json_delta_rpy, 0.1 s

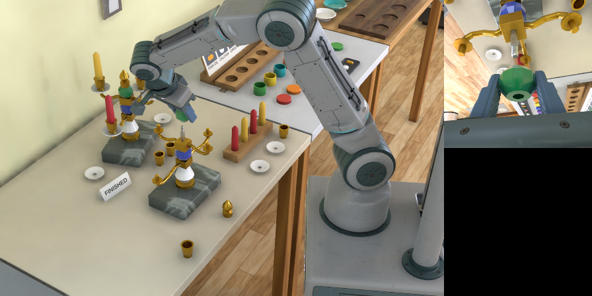R 482 -164 257, -26 -41 -87, 83 -55 1, 40. Base. Camera 233 1152 1153, 9 -79 -60, -99 -11 -1

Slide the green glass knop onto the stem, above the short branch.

{"arm": {"position": {"x": 0.4, "y": 1.1, "z": -0.5}, "grip": 0.33}}
